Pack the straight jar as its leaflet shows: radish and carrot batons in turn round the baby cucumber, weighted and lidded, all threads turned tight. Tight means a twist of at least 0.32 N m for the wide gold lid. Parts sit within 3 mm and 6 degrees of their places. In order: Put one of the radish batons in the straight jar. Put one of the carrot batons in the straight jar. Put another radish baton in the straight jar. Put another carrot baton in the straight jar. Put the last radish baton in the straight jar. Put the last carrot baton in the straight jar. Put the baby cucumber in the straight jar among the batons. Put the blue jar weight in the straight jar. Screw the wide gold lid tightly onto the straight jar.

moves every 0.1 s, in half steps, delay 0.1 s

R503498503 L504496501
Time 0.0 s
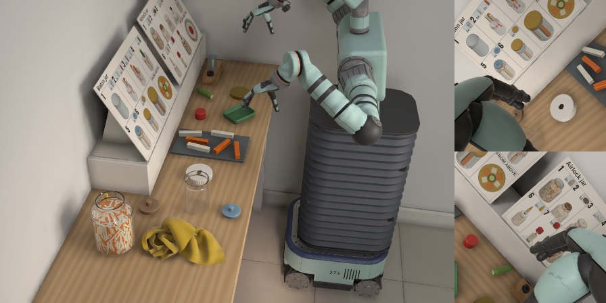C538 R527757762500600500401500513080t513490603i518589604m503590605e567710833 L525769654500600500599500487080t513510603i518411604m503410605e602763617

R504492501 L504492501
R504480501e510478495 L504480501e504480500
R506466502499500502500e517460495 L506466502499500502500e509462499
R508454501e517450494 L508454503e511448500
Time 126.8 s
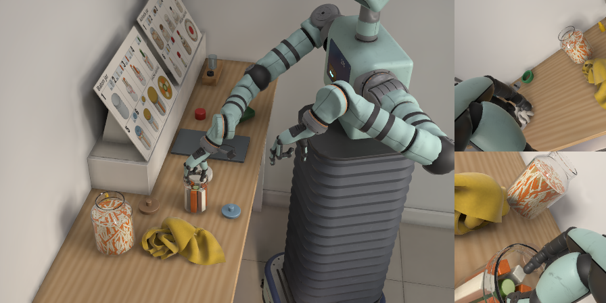C538 R474811617500600500407500464015t513520605i512559606m505536560e523765696 L536734544500600500598500519039t513496605i513426605m505463563e624721534

R503448503 Li500508500
R501458503t500501500 Lt500491499i500507499m500500499
R502472501 Lt500501500i500502500m500501500
Lt500498500i500503500
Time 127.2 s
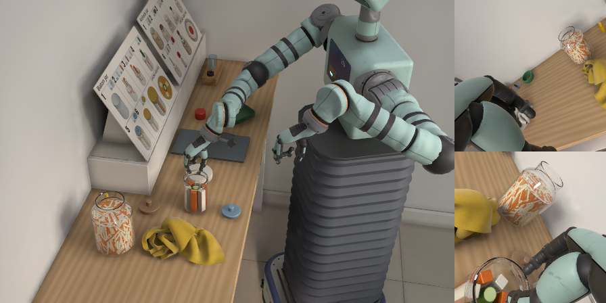C538 R474802617500600500407500464013t513521605i512557606m505536562e522763696 L536734544500600500598500519021t513485604i513438605m505463562e624721534

Rt500501499 Lt500497500i500504500
Lt501483496i501516496m500500498
Lt500497500i499500500m500499500
Lt501491499i501507499m500499499
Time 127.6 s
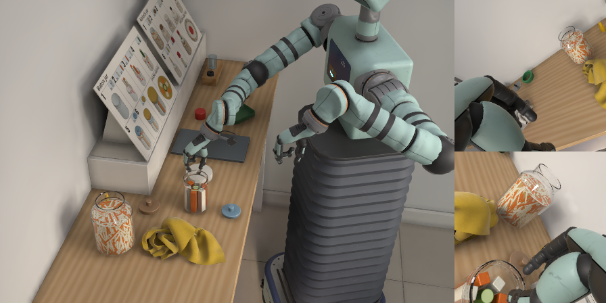C538 R474801617500600500407500464012t513522604i512557606m505536562e522763696 L536734544500600500598500519009t513477603i513447603m505464561e624721534

Lt499506502i499492502m500500501
R502496505 L504494506
Lm500500501
L504494506t500503500
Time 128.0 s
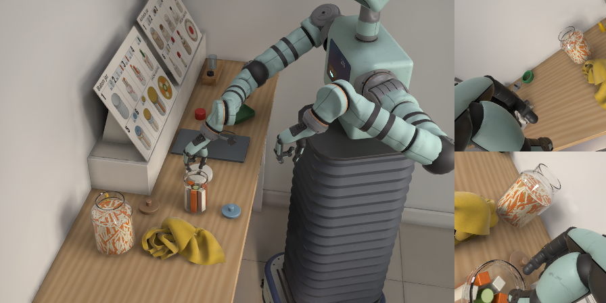C538 R474801617500600500407500464012t513522604i512557606m505536562e522763697 L536734544500600500598500519015t513480605i513441605m505464562e624721534

hold
hold
hold
L501500498
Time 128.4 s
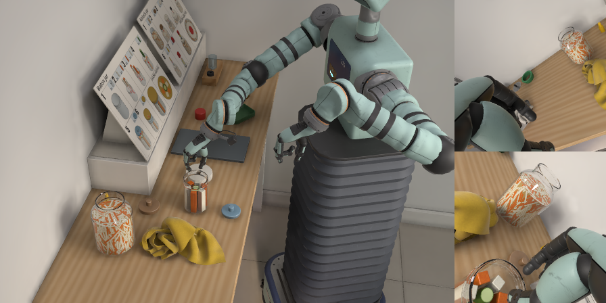C538 R474801617500600500407500464012t513522604i512557606m505536562e522763697 L536734545500600500598500519018t513482604i513439605m505463563e624721534

L500516487500496500500
L500544470502490501500e501542496
L500578455504486500500e504572495
L495614451505486498500e500590500
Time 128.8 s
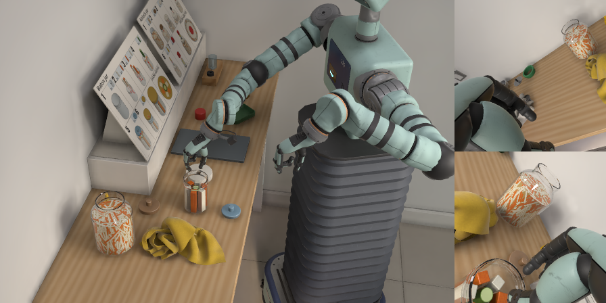C538 R474801617500600500407500464012t513522604i512557606m505536562e522763697 L536744538500600502597499525018t513482604i513439605m505463563e625729534

R502496501 L487648461506486496500e493612506
L476676491505492493500e481630516
L462694535505500491500e464640529
L448694583503510492500e449642545
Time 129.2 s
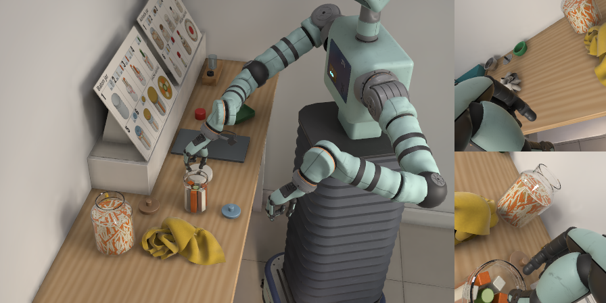C538 R474801617500600500407500464012t513522604i512557606m505536562e522763696 L530782536506600508595492530018t513482604i513439605m505463563e621756537

L436680634500522496500e435638561
L429652674498532499500e424622572
L432616696496536505500e421602580
L440578702496538511500
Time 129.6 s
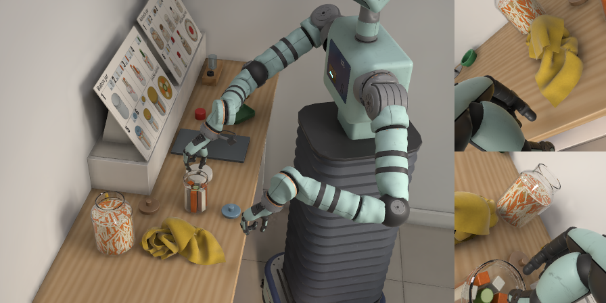C538 R474801617500600500407500464012t513522604i512557606m505536562e521763697 L515817570509599505599490509018t513482604i513439605m505463563e604783552

L454544688495538513500
L468520657495532513500
L482506613498522512500
L492500561500512506500
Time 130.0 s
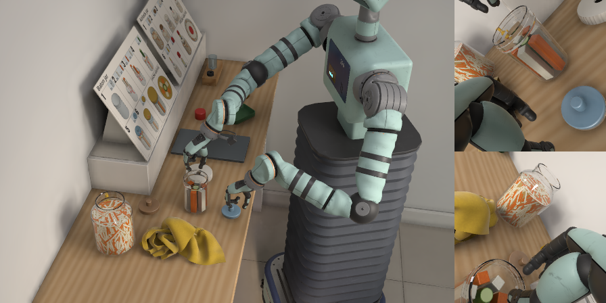C538 R474801617500600500407500464012t513522604i512557606m505536562e522763696 L506824604501600500599499486018t513482604i513439605m505463563e593793566

L498498523501506503500
hold
hold
hold
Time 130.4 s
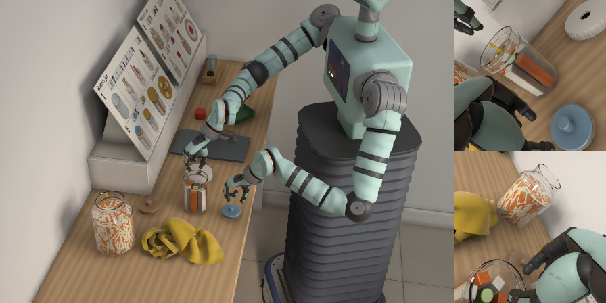C538 R474801617500600500407500464012t513522604i512557606m505536562e522763696 L506824606500600500599500484018t513482604i513439605m505463563e592793567

hold
L498508510
L493520519
L490528522
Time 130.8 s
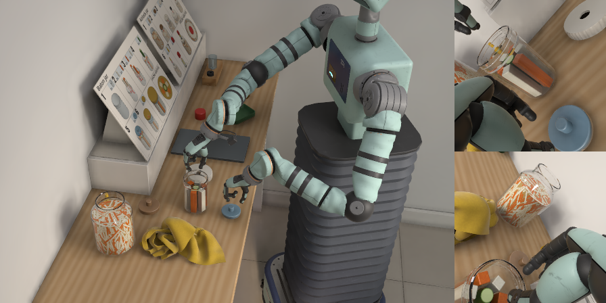C538 R474801617500600500407500464012t513522604i512557606m505536562e522763696 L505827608500600500599500484018t513482604i513439605m505463563e591794569

L489534519
L493532514499500502500
L497528508
L500522504
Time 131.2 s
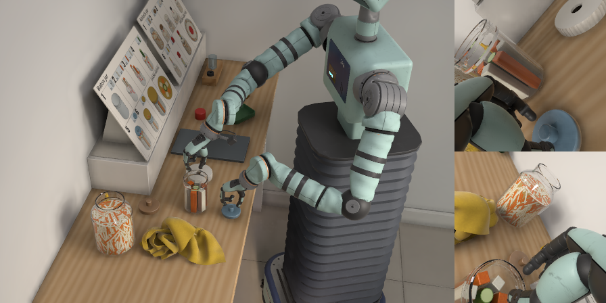C538 R474801617500600500407500464012t513522604i512557606m505536562e522763696 L503834611500600500599500484018t513482604i513439605m505463563e591796572

L504514501
L504506501
hold
hold
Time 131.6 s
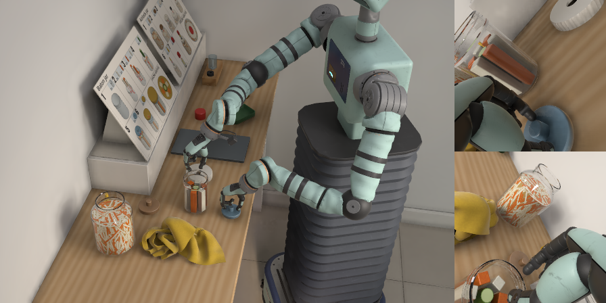C538 R474801617500600500407500464012t513522604i512557606m505536562e522763696 L503837611500600500599500484018t513482604i513439605m505463563e591796572

hold
L499496502t500494500i500505500
hold
Li500505500
Lt500496500i500505500
Lt500496500i500505500
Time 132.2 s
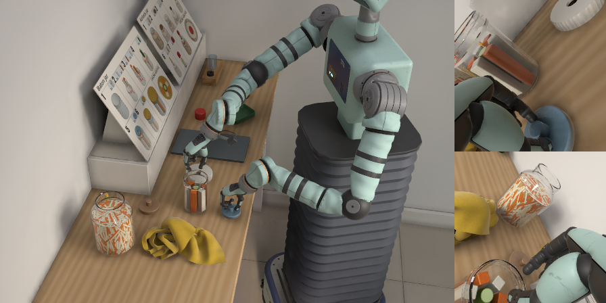C538 R474801617500600500407500464012t513522604i512557606m505536562e522763696 L503837611500600500599500484010t513477604i513444605m505463563e591796572

Li501506500
Lt500501500i501506500
Lt500498499i500503499
Lt501494498i501505498m500500497
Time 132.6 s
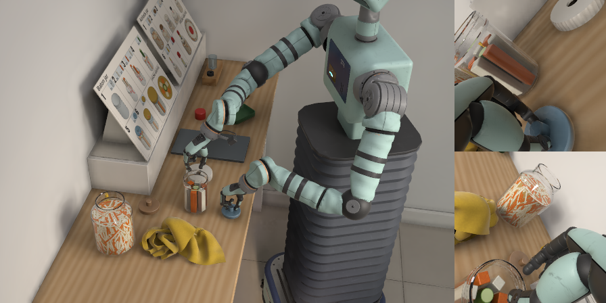C538 R474801617500600500407500464012t513522604i512557606m505536562e522763696 L503837611500600500599500484007t513476605i513448606m505463563e591796572

hold
Lt501492499i501505499
Lt500493499m500500497
R502496507 L501494503
R502494524500502500500 L501486503i500506498m500500497
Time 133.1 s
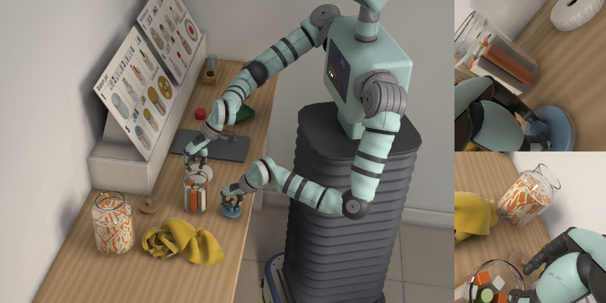C538 R474801617500600500407500464012t513522604i512557606m505536562e521764697 L503837611500600500599500484006t513474605i513448606m505463559e591796572

R502490548500504500500e490512543 L501476503
R505488574499506502500e490520569 L501460503
R504486598499508504500e493528587 L499444504
R503482614499508504500 L497428503
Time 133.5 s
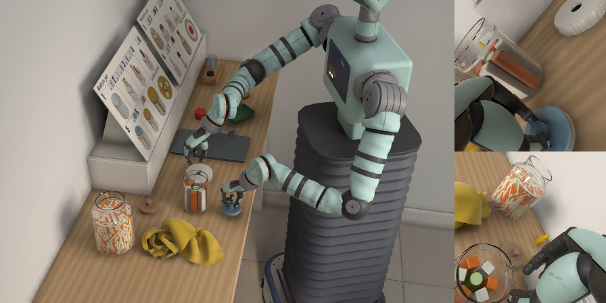C538 R474799629498600499406498467012t513522604i512557606m505536562e520768711 L503831611500600500599500484006t513474605i513448606m506463557e590795571

R502482620499510502500 L493414502
R504482623501510503500 L487402500
R503482625501510503500 L479394499
R504482623501510503500e519502603 L467394496
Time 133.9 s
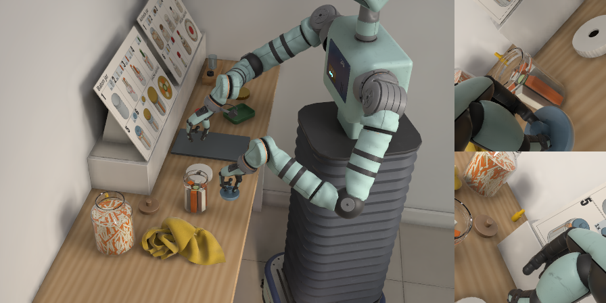C538 R475796655495600498404495474012t513522604i512557606m505536562e522773734 L500812611499600500599501484006t513474605i513448606m506463556e581791569

R503482625501510503500e524494603 L453402493
R503482625501510503500e531490601 L437422492
R504482623501510503500 L426444492
R504482623501512503500 L426476492
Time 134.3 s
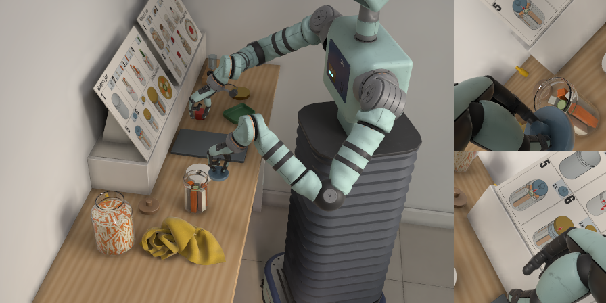C538 R475792682492600498402492481012t513522604i512557606m505536562e529771757 L488793609500600500599500484006t513474605i513448606m506463556e565781570

R504482623500512504500 L434506493
R504480621500510504500 L453524493
R504480621501510503500 L474528495
R504480621501510503500 L491516497
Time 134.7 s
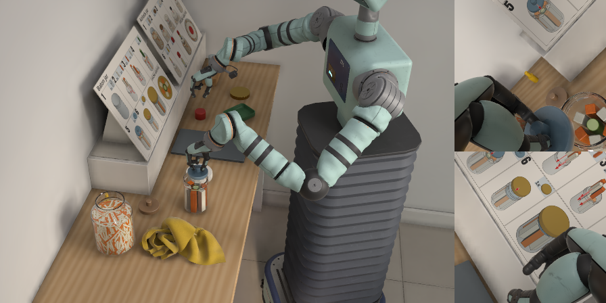C538 R475789710489599498401489489012t513522604i512557606m505536562e542765778 L475795607501600500599499484006t513474605i513448606m506463556e559779573

R505480619500510504500 L499504497
R504482610500510504500
R504484599501508503500
R503488578501506503500
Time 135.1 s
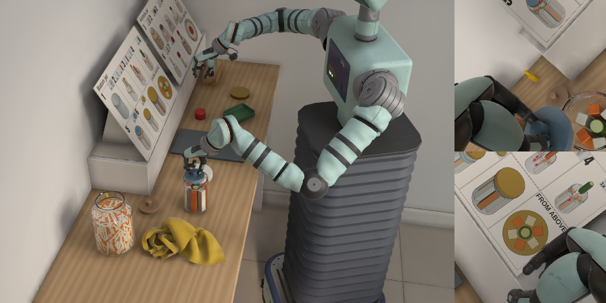C538 R475785735486599499401486496012t513522604i512557606m505536562e557754792 L474797607500600500599500484006t513474605i513448606m506463556e559779573

R502490552501506503500
R501492526
hold
hold
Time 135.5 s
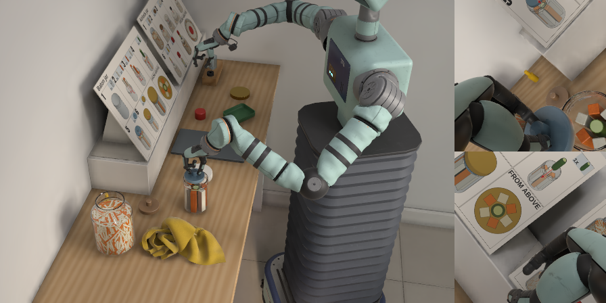C538 R475784745485599500401485499012t513522604i512557606m505536562e561750794 L474797607500600500599500484006t513474605i513448606m506463556e559779573

hold
hold
hold
R505498498 L503496497
R504498495
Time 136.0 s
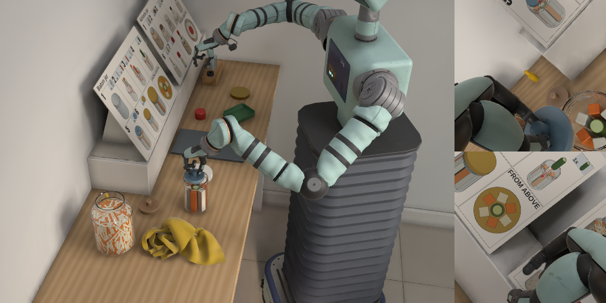C538 R475784745485599500401485499012t513522604i512557606m505536562e561751794 L474797607500600500599500484006t513474605i513448606m506463556e559779573

L503496497
hold
hold
L504502512501500498500
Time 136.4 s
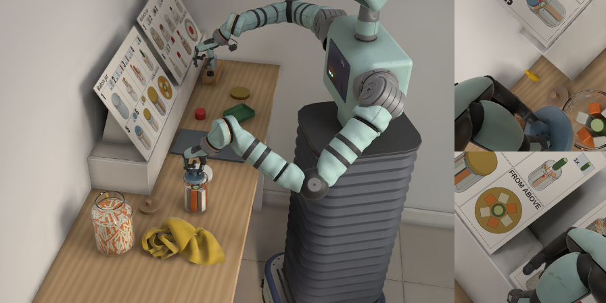C538 R475784745485599500401485499012t513522604i512557606m505536562e561751794 L474797607500600500599500484006t513474605i513448606m506463556e559779573

L503506527
L503510537503500499500
L504516542
L505520534503500499500
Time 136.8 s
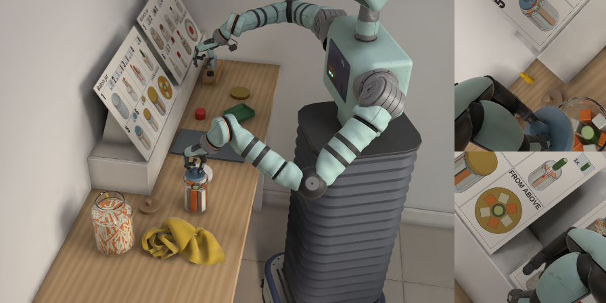C538 R475784745485599500401485499012t513522604i512557606m505536562e561751794 L474799613501600501599499484006t513474605i513448606m506463556e558780577

L504520518
L504522506
L503524499
L503524499
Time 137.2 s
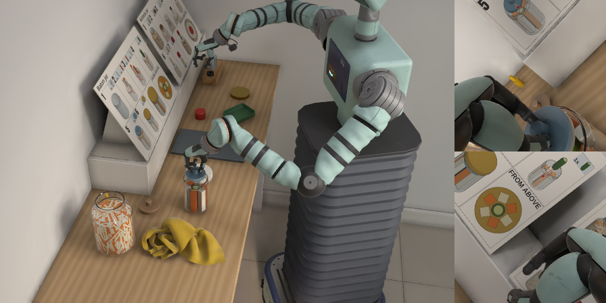C538 R475784745485599500401485499012t513522604i512557606m505536562e561751794 L474805617502600502599499484006t513474605i513448606m506463556e559782579

L503524499
L503524499
L503522499
L503518499
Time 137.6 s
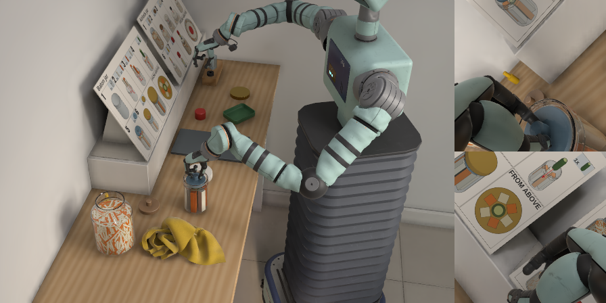C538 R475784745485599500401485499012t513522604i512557606m505536562e561751794 L474811617502600502599499484006t513474605i513448606m506463556e561784580

L503512499
L503504499
L503500497t502494498m500500499
hold
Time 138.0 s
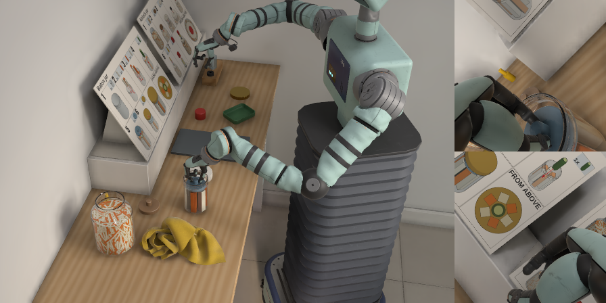C538 R475784745485599500401485499012t513522604i512557606m505536562e561751794 L474814617502600502599499484006t513474605i513448606m506463556e561785580

hold
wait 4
L501498498
hold
hold
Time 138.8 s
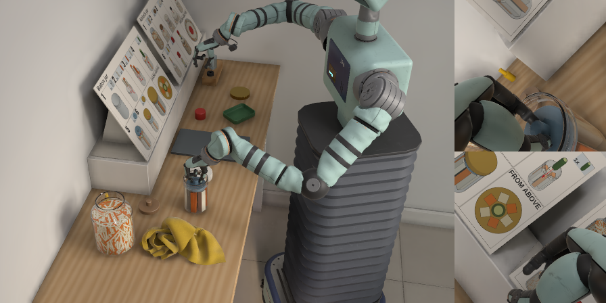C538 R475784745485599500401485499012t513522604i512557606m505536562e561751794 L474814617502600502599499484006t514475604i513449605m506463556e561785580

R503496499 Lt500494499
Lt500495499i501504499
L504496500t500498500i500501500
Lt500501500i500499500
Li500499500
Lt500502500i500498500
Lt501503500i500498500
Lt501504500i500497500
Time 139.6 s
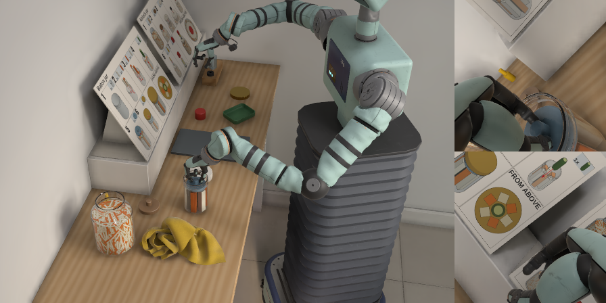C538 R475784745485599500401485499012t513522604i512557606m505536562e561751794 L474814617502600502599499484009t514476605i513446606m506463556e561785580

Lt500502500i500496500m500500502
Lt499501500m500501503
Lm500502503
Lm500501503
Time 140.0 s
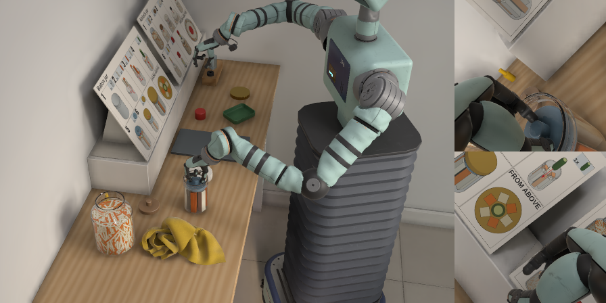C538 R475784745485599500401485499012t513522604i512557606m505536562e561751794 L474814617502600502599499484013t514479605i513442606m506464558e561785580

hold
Lm500499503
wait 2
R515508512501496498500t499494500i500505499 L501492498
R528522527501494498500t499489500i500510499 L501484498
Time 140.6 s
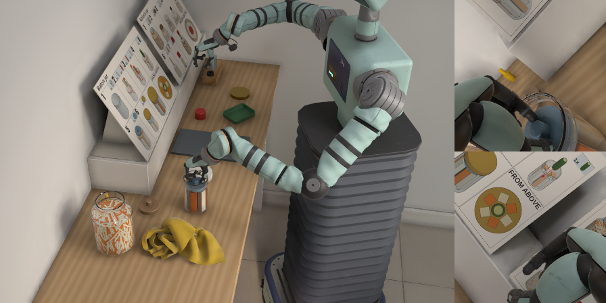C538 R475784745485599500401485499012t513522604i512557606m505536562e562750795 L474814617502600502599499484014t513479605i513442606m506464562e561785580

R540536547501490498500t500484500i500515500 L504474500
R552548562500488496500t500482500i500518500e576492520 L504464500
R561558572500486494500t500482500i500518500e582494515 L503454499
R566564576502484494500t500483499i500517498 L503452499
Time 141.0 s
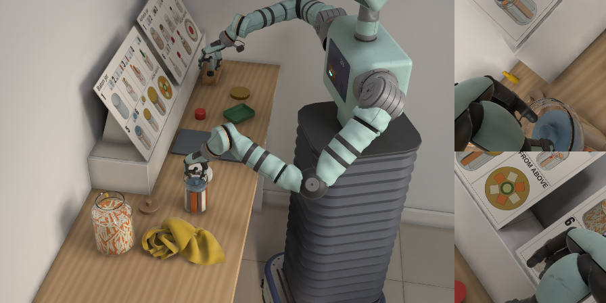C538 R485794757488599499401488491038t512505604i512575606m505536562e579748799 L474808617502600502599499484014t513479605i513442606m506464562e560783579

R565566577502484494500t500488498 L503460499
R565566577502484494500 L501472496
R565564577503484492500t500497500e545476504 L501484496
R565562577503484492500e535478502
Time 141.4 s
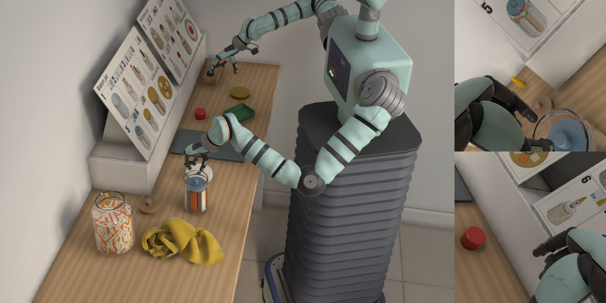C538 R499810775493600498403493478059t512491603i512589604m505536562e593744801 L474801617502600502599499484014t513479605i513442606m506464562e558781579

R562560574502484494500e530498498
R555554565502486494500 L503496499
R543540550501488496500
R531526533501492498500
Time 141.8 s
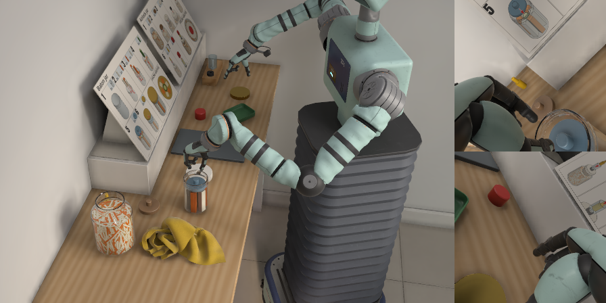C538 R512823790497600498405497468060t512490603i512589604m505536562e600747799 L474800617502600502599499484014t513479605i513442606m506464562e558781579

R518514515
R508502503503498499500
hold
hold
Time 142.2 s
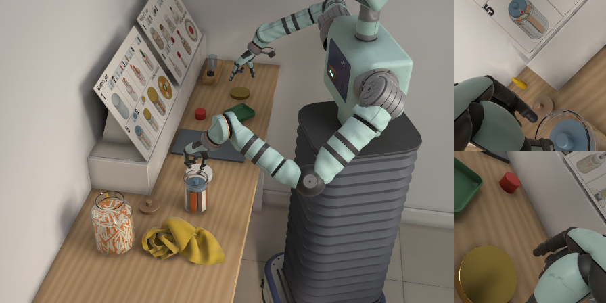C538 R515826794498600499406498465060t512490603i512589604m505536562e601749799 L474800617502600502599499484014t513479605i513442606m506464562e558781579

R501496498
hold
hold
R500496500 L503496499
hold
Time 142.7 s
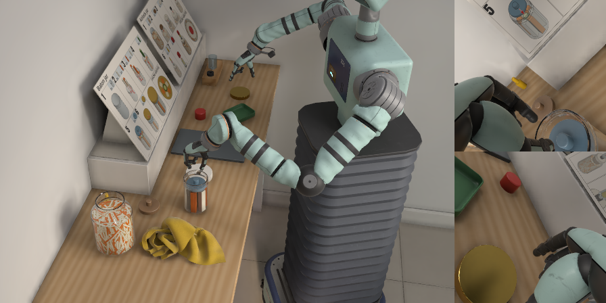C538 R515826794498600499406498465060t512490603i512589604m505536562e601749799 L474800617502600502599499484014t513479605i513442606m506464562e558781579

R501496498
hold
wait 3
Rt500498499i501503499m500501503
Rt501491496i502510495m499507516
